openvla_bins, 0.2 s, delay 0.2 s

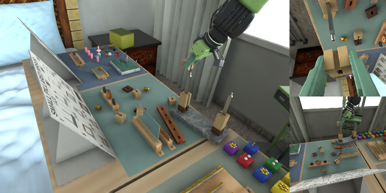R 175 -123 761, -37 45 81, -76 36 -54, 34. Base. Camera 585, 4 -81 -59

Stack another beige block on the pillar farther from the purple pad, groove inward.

129 129 127 128 128 128 0 128 128 128
